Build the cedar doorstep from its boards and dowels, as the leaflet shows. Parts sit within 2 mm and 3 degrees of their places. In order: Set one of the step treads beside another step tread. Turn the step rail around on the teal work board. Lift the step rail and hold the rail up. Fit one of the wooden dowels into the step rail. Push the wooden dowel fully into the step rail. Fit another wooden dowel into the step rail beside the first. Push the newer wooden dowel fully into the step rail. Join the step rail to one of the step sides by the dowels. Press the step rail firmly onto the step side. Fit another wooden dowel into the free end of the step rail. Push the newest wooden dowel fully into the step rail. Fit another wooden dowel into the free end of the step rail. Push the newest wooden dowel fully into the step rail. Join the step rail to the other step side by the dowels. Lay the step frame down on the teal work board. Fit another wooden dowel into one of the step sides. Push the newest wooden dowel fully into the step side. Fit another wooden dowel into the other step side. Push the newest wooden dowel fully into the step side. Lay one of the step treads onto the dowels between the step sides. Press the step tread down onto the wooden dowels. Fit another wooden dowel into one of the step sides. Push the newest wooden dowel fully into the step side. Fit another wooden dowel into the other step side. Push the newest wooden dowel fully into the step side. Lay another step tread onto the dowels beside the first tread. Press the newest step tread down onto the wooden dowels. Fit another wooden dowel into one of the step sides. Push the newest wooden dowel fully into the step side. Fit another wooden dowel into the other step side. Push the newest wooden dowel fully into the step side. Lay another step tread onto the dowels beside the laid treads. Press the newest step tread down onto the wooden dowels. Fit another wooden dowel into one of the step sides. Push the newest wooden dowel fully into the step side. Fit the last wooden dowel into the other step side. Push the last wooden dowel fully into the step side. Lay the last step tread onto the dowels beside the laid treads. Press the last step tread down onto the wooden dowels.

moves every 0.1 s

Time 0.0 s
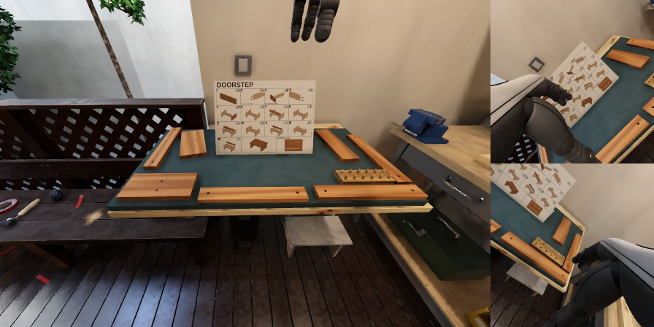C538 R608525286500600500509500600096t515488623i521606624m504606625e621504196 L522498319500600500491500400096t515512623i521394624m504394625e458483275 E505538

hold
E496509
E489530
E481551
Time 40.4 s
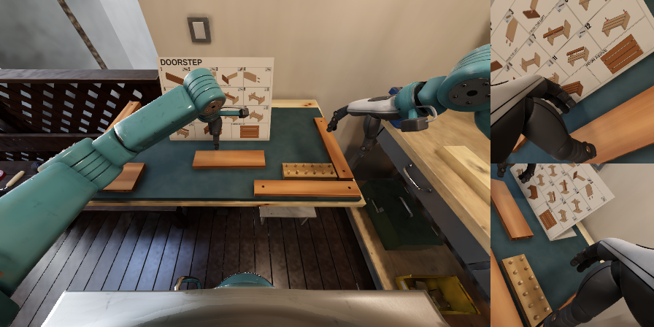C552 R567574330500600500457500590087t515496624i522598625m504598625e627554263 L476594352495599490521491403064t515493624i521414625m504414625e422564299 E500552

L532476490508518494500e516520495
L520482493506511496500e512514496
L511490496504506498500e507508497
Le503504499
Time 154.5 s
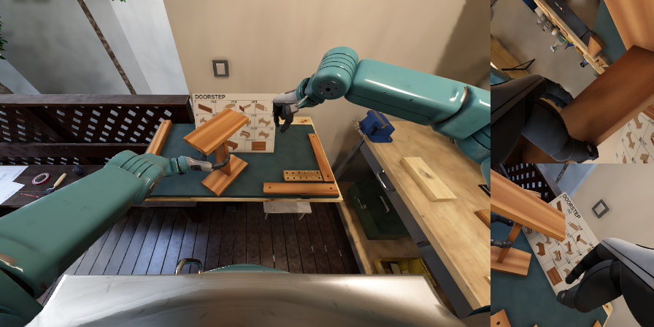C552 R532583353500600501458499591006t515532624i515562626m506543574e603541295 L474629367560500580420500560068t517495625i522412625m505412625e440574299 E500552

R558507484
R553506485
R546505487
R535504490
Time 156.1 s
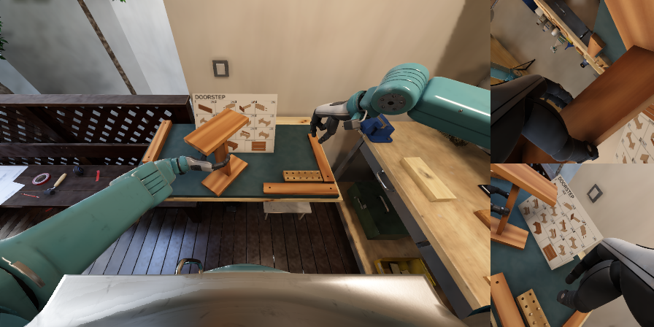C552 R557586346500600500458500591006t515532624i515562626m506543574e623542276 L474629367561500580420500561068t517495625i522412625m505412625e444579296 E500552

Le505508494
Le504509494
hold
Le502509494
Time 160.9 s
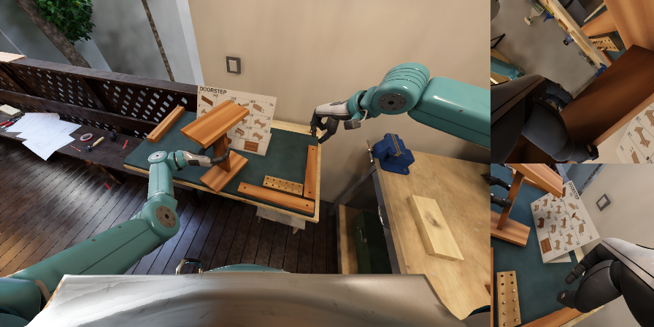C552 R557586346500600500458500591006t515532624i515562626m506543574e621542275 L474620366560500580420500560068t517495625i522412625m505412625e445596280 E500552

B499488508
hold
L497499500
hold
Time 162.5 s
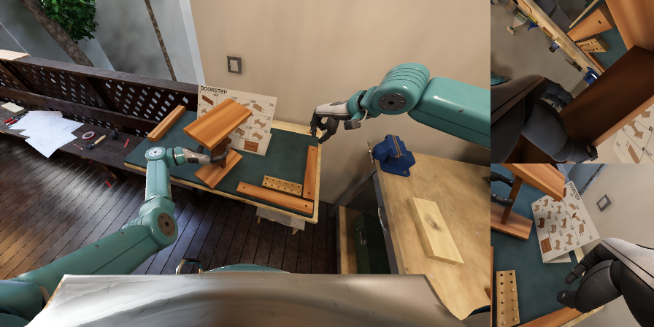C552 R557586346500600500458500591006t515532624i515562626m506543574e623542276 L472618368557501582419482556068t516495625i522412625m505411625e446598277 E500552

L495493506511496515500e490508488
L494494506511496515500e486508489
L494497506510496516500e484507489
L495499506510496516500e485506490
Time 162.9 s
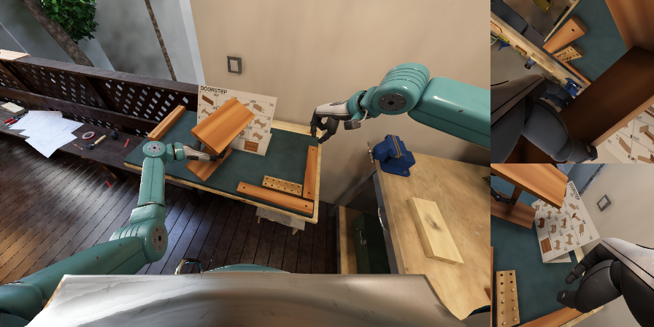C552 R557586346500600500458500591006t515532624i515562626m506543574e623542276 L470616371552501585424455547068t516495625i522412625m505411625e441602272 E500552

L495501505510496516500
L495504505510496516500t502454490
L495505506509496516500
L494507506509496517500
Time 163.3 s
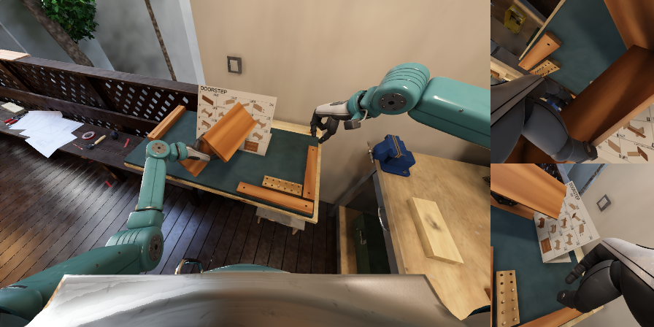C552 R557586346500600500458500591006t515532624i515562626m506543574e623542276 L468619373547500588435432534068t516495625i522412625m505411625e438603269 E500552

L494509506509496517500
L494513506508496517500
L495514506508496517500
L495516506508496517500
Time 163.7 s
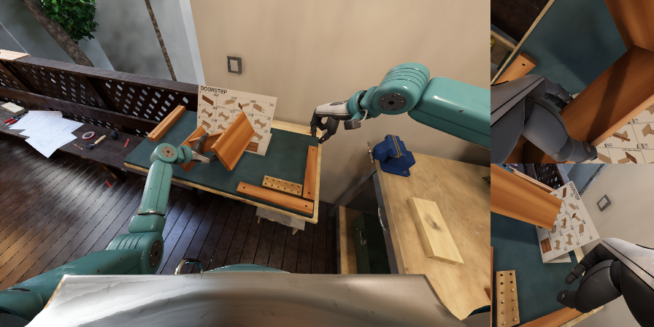C552 R557586346500600500458500591006t515532624i515562626m506543574e623542276 L465625376542500591454414522068t516495625i522412625m505411625e439605267 E500552

L495518506508496517500
L495520506507495517500
L495520506507495518500
L495522506507496518500
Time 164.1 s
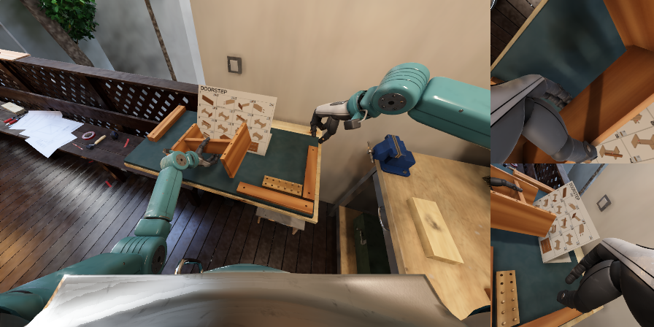C552 R557586346500600500458500591006t515532624i515562626m506543574e623542276 L463634379536500593477403509068t516495625i522412625m505411625e441605265 E500552

L495523505507496517500
L495522505505496515500
L496519504504497513500e501498503
L498516503501498509500e499497505
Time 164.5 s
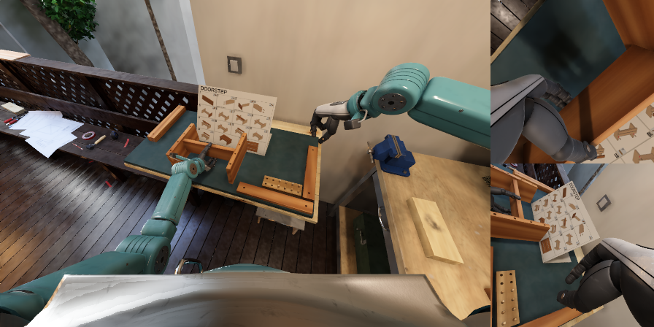C552 R557586346500600500458500591006t515532624i515562626m506543574e623542276 L461644381531501595498400502068t515494625i522411625m505411625e443605265 E500552

L499513501498499506500e501497506
L500507500t504455490m499517497e502498504
Le501500502
L500499500499500500500
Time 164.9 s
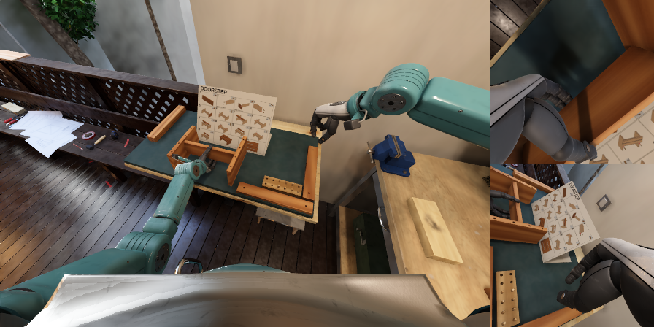C552 R557587346500600500458500591006t515532624i515562626m506543574e623542276 L460647382531504595501400504068t516494625i521411625m504411625e443604267 E500552

hold
hold
hold
L500506499501500501500
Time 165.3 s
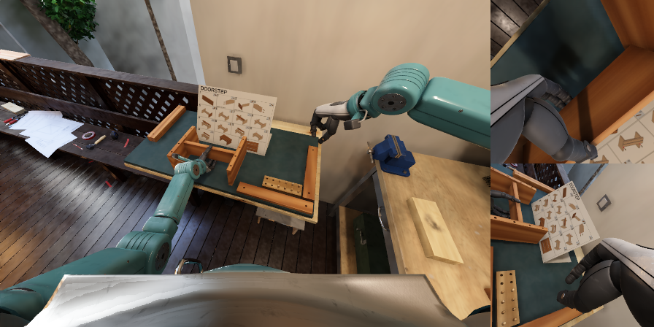C552 R557586346500600500458500591006t515532624i515562626m506543574e623542276 L460647382531504595501400504068t516494625i521411625m503411625e443604267 E500552

L500513499
L500514499500500501500
L500510500
L500508500
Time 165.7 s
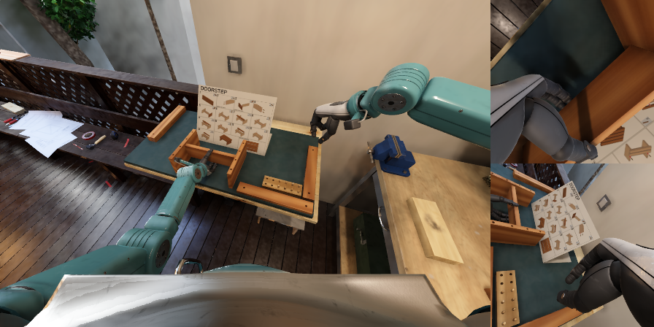C552 R557586346500600500458500591006t515532624i515562626m506543574e623542276 L460653382531504595502400504068t516494625i521411625m503411625e443604268 E500552

L500507500t501465495i499523498m501513498
L500505499t500488500i500508500m500504500
Lt500501500i500499500m500499500
L500504499t500501500i500499500m500498500
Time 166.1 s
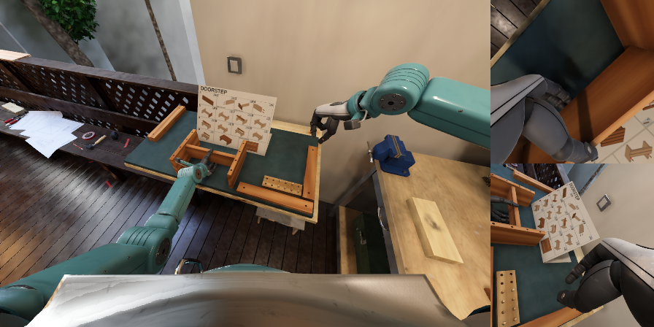C551 R557586346500600500458500591006t515532624i515562626m506543574e623542276 L460653382531504595502400504072t516496624i521409625m503410626e443603270 E500552

Lt500501500i500498500m500498499
Lt500502500i500499500m500498499
Lt500505499i500496500m500494499
Lt500510499i500490500m500488499
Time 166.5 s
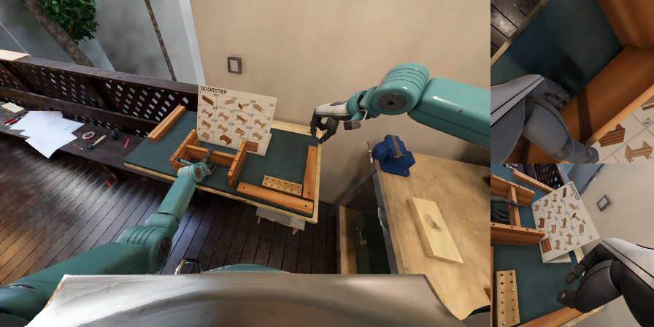C551 R557586346500600500458500591006t515532624i515562626m506543574e623542276 L460653383530505595502400504079t516499624i521405625m503406626e443603270 E500552

Lt500512499i500486498m501482498
Li500491499m501481498
Lt499504500i500498500m501483497
Li500503501m501485496
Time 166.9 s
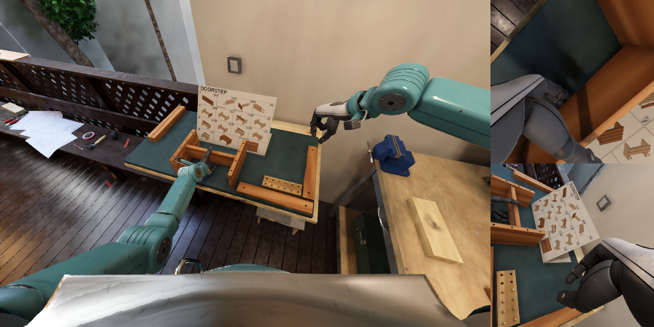C551 R557586346500600500458500591006t515532624i515562626m506543574e623542276 L460653383530504595502400503096t516510623i521393624m504398627e443603270 E500552

Lt499499501i500504502m501485496
Lm501485495
L499507496
Lt500499500m501485495
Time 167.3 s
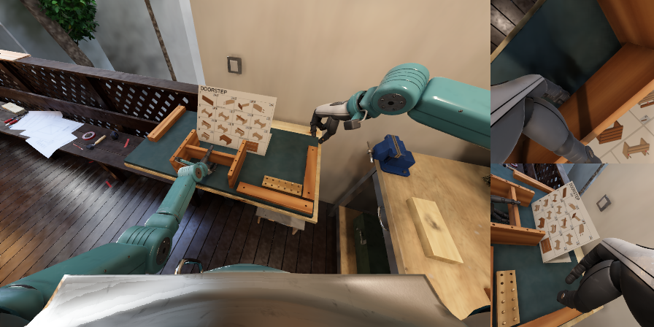C551 R557586346500600500458500591006t515532624i515562626m506543574e623542276 L461652383530503595502400503096t515509624i521397625m504396626e443603270 E500552

L499507496m501485495
L498506496
Lm501485494
L498506496i500501500m501485494
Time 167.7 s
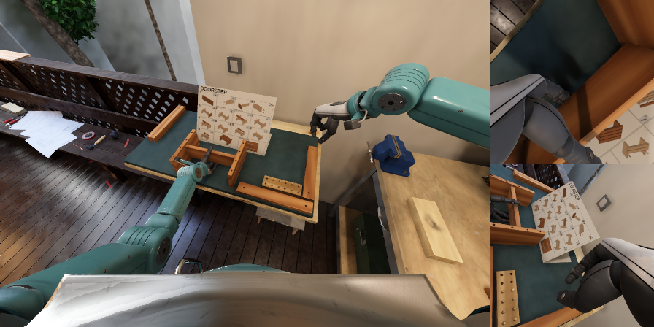C552 R557586346500600500458500591006t515532624i515562626m506543574e623542276 L461652383530503595502400503096t515508624i521397625m504395626e443603270 E500552

L498506494m501485495
L496506487
L493505479i500502500m501484495
L492500475496500502500m500485495
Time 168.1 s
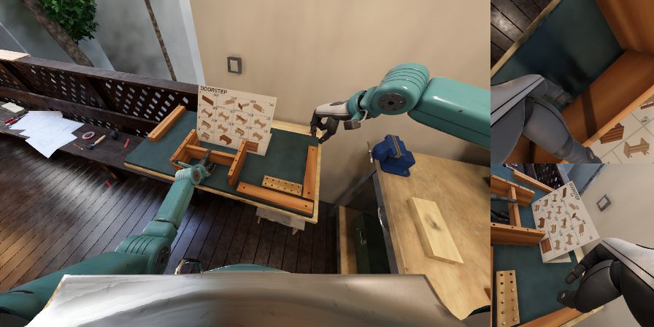C552 R557586346500600500458500591006t515532624i515562626m506543574e623542276 L459651378530503595502400503096t515508624i521401626m505391624e443605265 E500552

L492493476493500502500m500487496e496511476
L494477482493500502500i500496499m499491497e497507483
L497460491494500502500m499498499e499503492
L499446498m499510503e501499502
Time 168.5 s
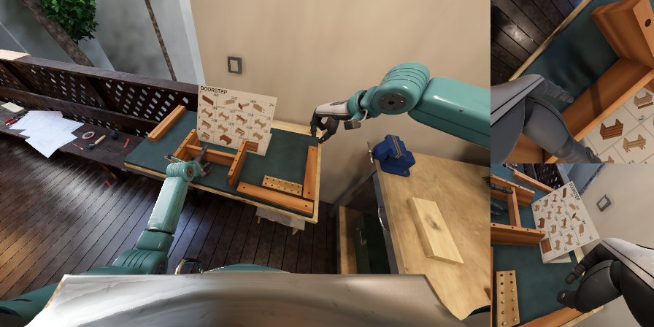C552 R557586346500600500458500591006t515532624i515562626m506543574e623542276 L457639372530513595505401512096t515508624i521399626m504381621e442608258 E500552

L501441503m500514504e502496509
L503444511m500514503e501492519
L505453517i500499500m500509502e498489526
L504467516e498490523
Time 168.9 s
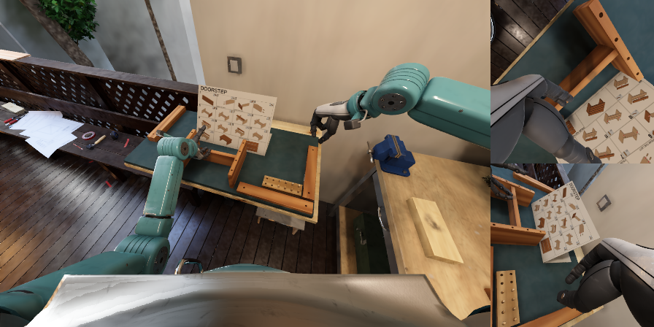C552 R557586346500600500458500591006t515532624i515562626m506543574e623542276 L459616377530513595505401512096t515508624i521398626m504397625e442605265 E500552

L503478511
L502489505
hold
hold
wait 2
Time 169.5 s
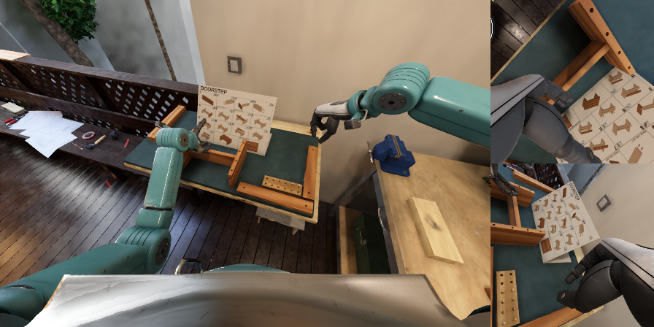C552 R557586346500600500458500591006t515532624i515562626m506543574e623542276 L460612379530513594505401512095t515508624i521399626m504398625e443603270 E500552

L500501501
hold
hold
hold
B501502499
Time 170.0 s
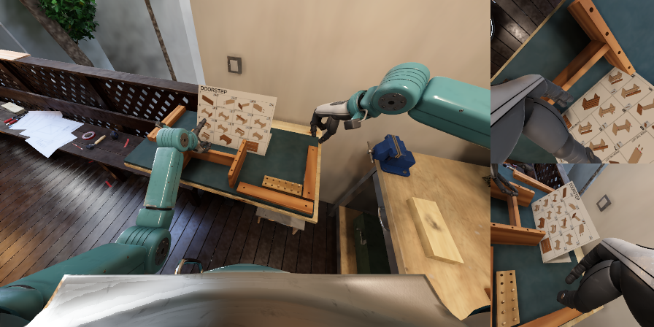C552 R557586346500600500458500591006t515532624i515562626m506543574e623542276 L460613379530513594505401512095t515508624i521399626m504398625e443603270 E500552

B504508496
B508516493
B512524489
B516532485
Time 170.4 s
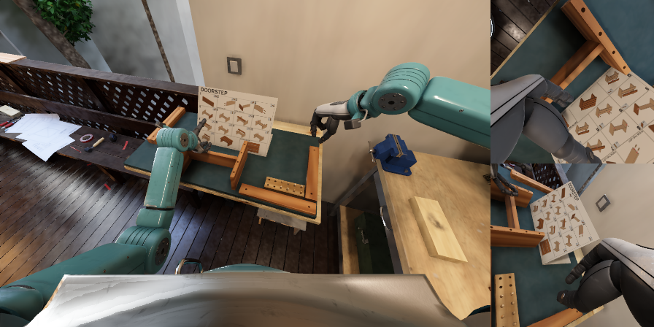C551 R557586346500600500458500591006t515532624i515562626m506543574e622542276 L459612380530513595505401512095t515508624i521399626m504398625e442603270 E500552

B519539482
B522545479
B525550476
B528555474
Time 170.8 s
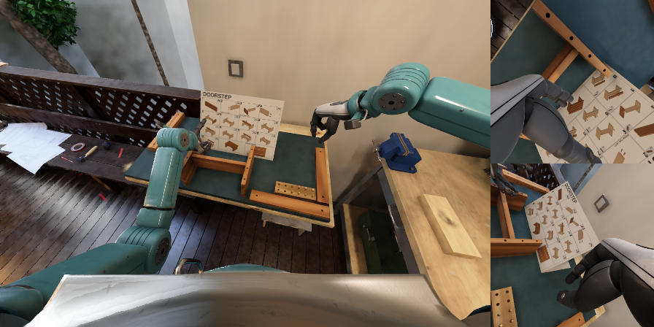C551 R557586346500600500458500591006t515532624i515562626m506543574e622542276 L459612380530513595505401512095t515508624i521399626m504398625e442603270 E500552

B529558473
B530559472
B531560472
B531560472
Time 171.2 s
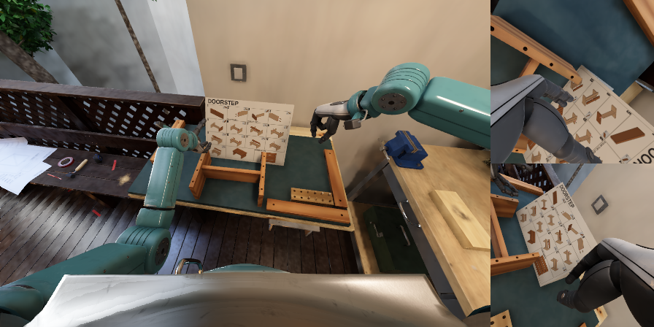C551 R557586346500600500458500591006t515532624i515562626m506543574e620542276 L460613380530513594505401512095t515508624i521399626m504398625e440603272 E500552

B530558472
B528555473
B526552475
B524548478
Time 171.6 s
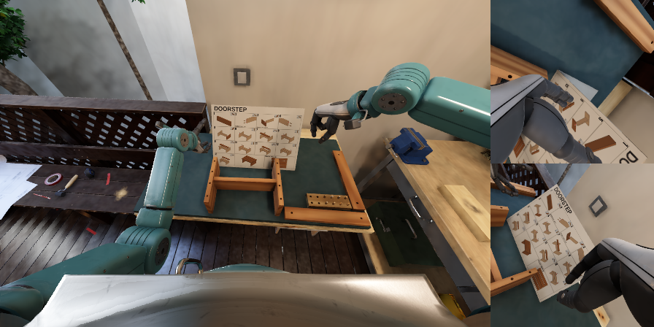C552 R558586346500600500458500591006t515532624i515562626m506543574e623542276 L460613379530513594505401512095t515508624i521399626m504398625e443603270 E500552

B521542481
B518535483
B514528486
B510520490
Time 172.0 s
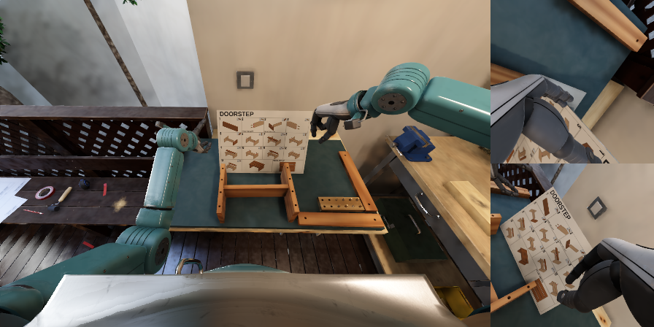C552 R558586346500600500458500591006t515532624i515562626m506543574e622542275 L460613379530513594504401512095t515508624i521399626m504398625e442603270 E500552

B506512495
hold
hold
hold
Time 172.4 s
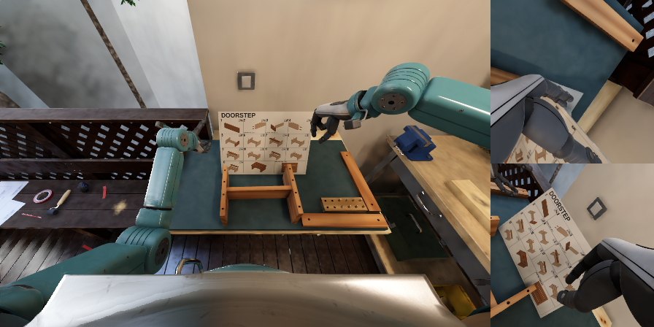C552 R558586346500600500458500591006t515532624i515562626m506543574e623542275 L460613379530513594505401512095t515508624i521399626m504398625e443603269 E500552

hold
hold
hold
hold
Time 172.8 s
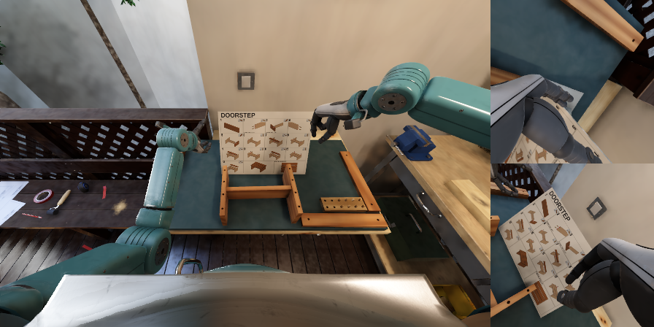C552 R557586346500600500458500591006t515532624i515562626m506543574e623542276 L460613379530513594505401512095t515508624i521399626m504398625e443603270 E500552

hold
hold
hold
R509500495500503500500 L499499499501503503500t500495501i501500500m500503500
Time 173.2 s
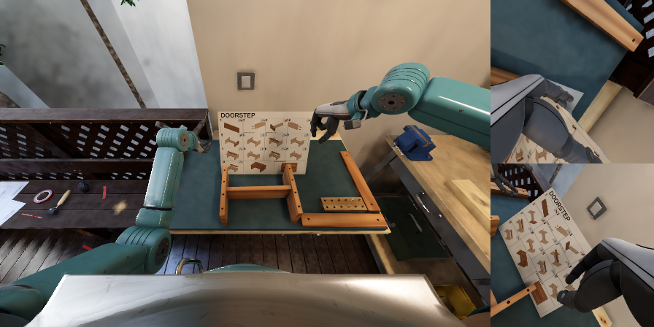C552 R557586346500600500458500591006t515532624i515562626m506543574e623542276 L460613379530513594505401512095t515508624i521399626m504398625e443603270 E500552

R521500488500506500500 L499498497502508507500t500493501i500506500m500509500
R534500481500510500500 L499496495503513512500i500509500m500512500
R544500475500513500500 L499495493504516515500t500496500i500508499m500505500
R552500471500516500500 L498494493504518518500t500497500i500501499m500504500
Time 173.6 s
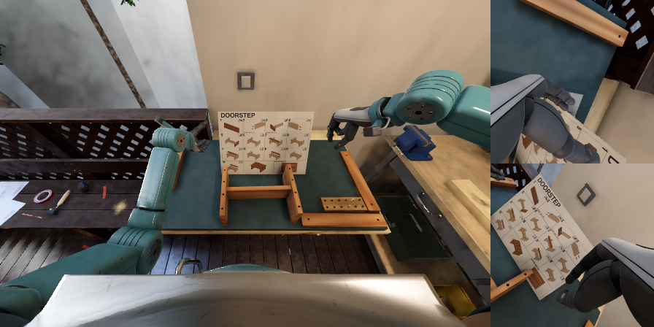C552 R571586338500600500471500596006t515532624i515562626m506543574e630541263 L460611377543515589522403506079t515501625i521408626m504408625e437603269 E500552

R555501470500517500500 L498494493504520519500i500502500
R552505471499516500500 L498493493505521520500t500497500
R546513474499513500500 L498494492505522520500i500502500e470494501
R534526481500510500500 L497495491505522519500t500499500i500498500e470492501
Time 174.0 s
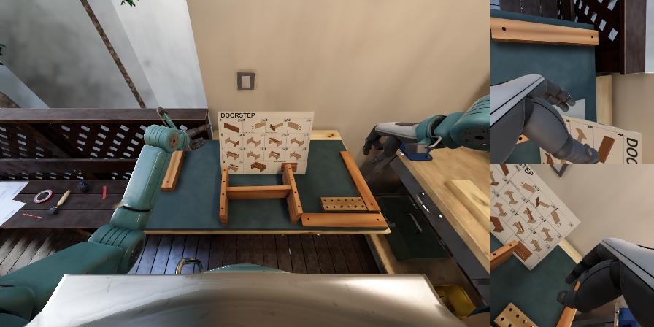C552 R593589326500600500493500600006t515532624i515562626m506543574e636538241 L460609374563525574549413488074t515498625i521410626m504409625e426601270 E500552

R523540488500507500500 L497496490505521519500t500492500i500505500m500504499e472492500
R513553493 L497496490505521519500t500500499i500501500m500501500
R508561496 L497497490504522519500t500494500i500504500m500503500
R505564498 L497496489504522519500t500503500i500498500m500498501
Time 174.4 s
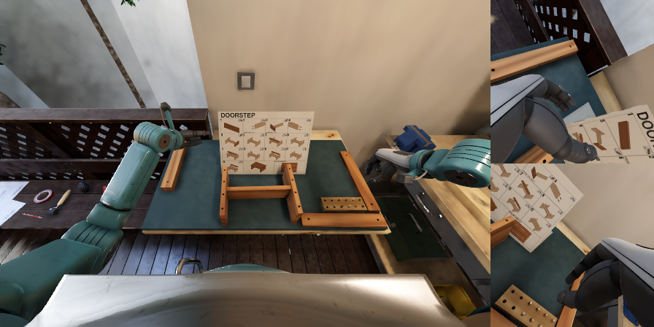C552 R600606322500600500500500600006t515532624i515562626m506543574e636539238 L459608369573538557562429467069t515495625i521412626m504411625e414598270 E500552

R504565498 L497496488505522519500t500502500m500499500
R503565497 L496497488505522518500m500498500
R503564497 L495497488505522518500
R504559498e492524522 L495497488505522519500
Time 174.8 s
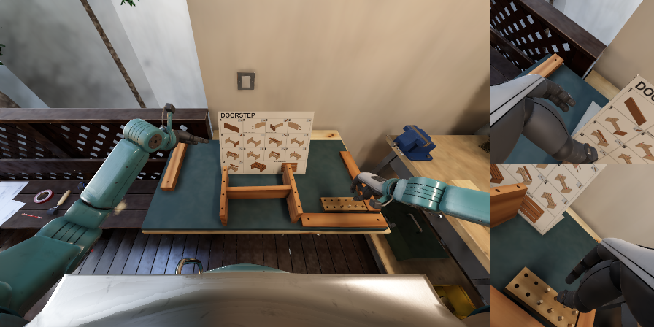C552 R601635321499600500499500600006t515532624i515562626m506543574e634548246 L457607363575556536565451442072t515497625i521410626m504410625e405593270 E500552

R503552498e491523520 L494498487505522519500
R503538499 L493498487504523518500
R502525499 L493498486504523518500
R501512500 L493498486504522518500
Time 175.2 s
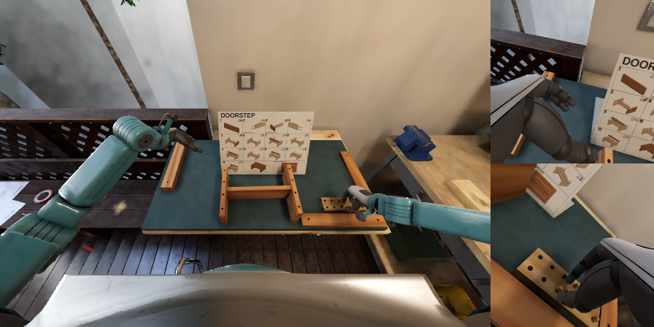C552 R603656320500600500499500600006t515532624i515562626m506543574e631556252 L454607356563576514549475417072t515497624i521410626m504410625e396587270 E500552

L492499487505522518500
L491499487504523518500
L490498487504523518500
L490498488504523518500
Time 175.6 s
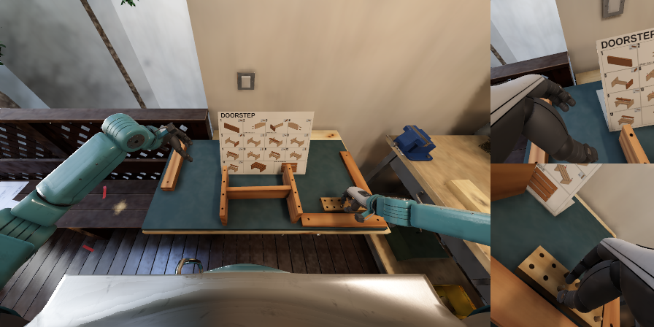C552 R603657320500600500499500600006t515532624i515562626m506543574e631557253 L449607350543590502523491403072t515497624i521410626m504410625e390580269 E500552

L489499488504523517500
L488498488504523517500
L487499488504522517500
L489499489504521516500
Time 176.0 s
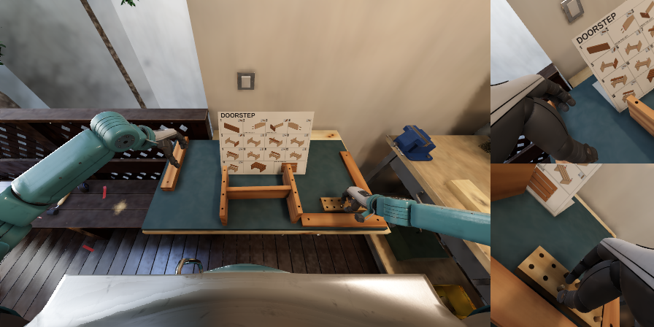C552 R603657320500600500499500600006t515532624i515562626m506543574e631557253 L443607344518598498491499400072t515497624i521410626m504410625e384574268 E500552

L490499490503518514500
L493499492502514511500
L495499495502509507500
L497500498501504503500
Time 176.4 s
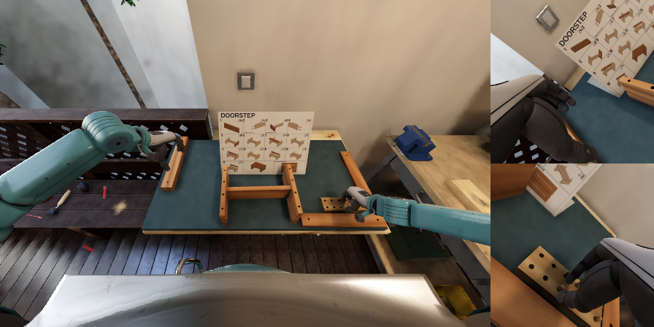C552 R603657320500600500499500600006t515532624i515562626m506543574e631557253 L439606341501600500470500405072t515497624i521410626m504410625e381570266 E500552

hold
hold
hold
R500504503
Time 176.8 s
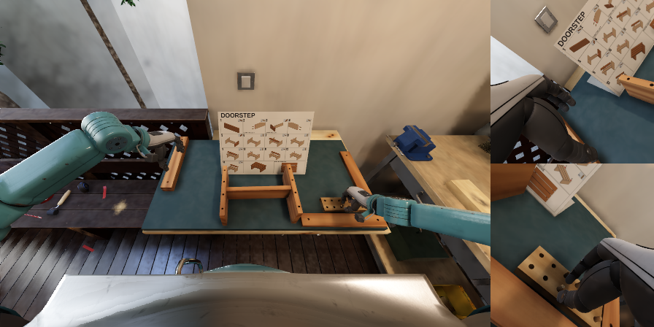C552 R603657320500600500499500600006t515532624i515562626m506543574e631557253 L439607341500600500469500405072t515497624i521410626m504410625e381570266 E500552

R500507505500500499500
R499509503
R500508501
R500505500
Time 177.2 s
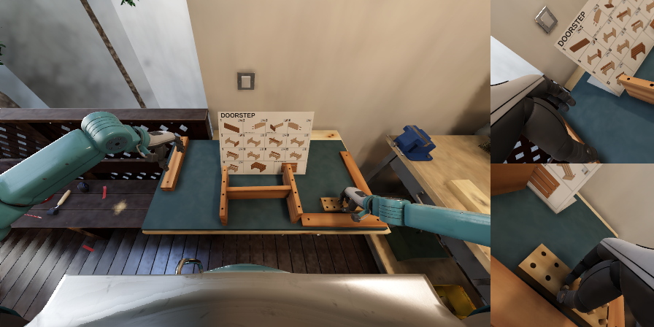C552 R603660322501600500499500600006t515532624i515562626m506543574e630559254 L439607341500600500469500405072t515497624i521410626m504410625e381570266 E500552

hold
hold
R500500500t500503500i501496500
Rt500505500i501493500
Rt500505500
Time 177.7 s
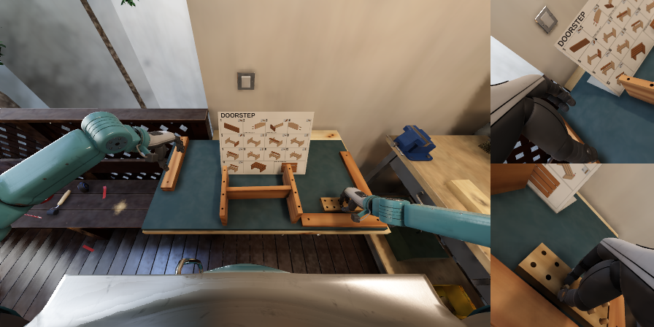C552 R603660322501600500499500600001t515535625i516558626m506543574e629560255 L439607341500600500469500405072t515497624i521410626m504410625e381570266 E500552

Rt500505500i501493500
Rt500503500
Rt500504499i500494498
Rt501507497i501491496m500500497
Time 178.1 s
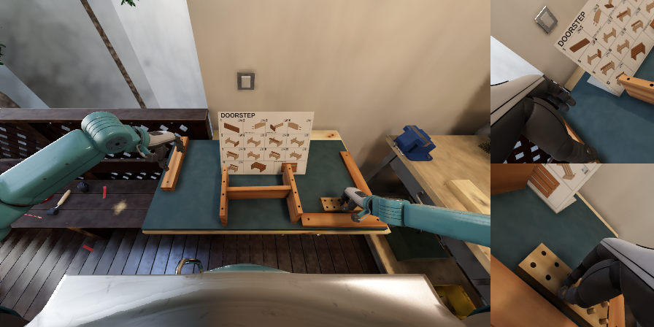C552 R603660322501600500499500600000t515535625i516554626m506543574e629560255 L439607341500600500469500405072t515497624i521410626m504410625e381570266 E500552

Rt501508497i501493497
Ri501495497m500500497
Rt501508497i500498498m500500497
Rt501506498i500499498m500500497
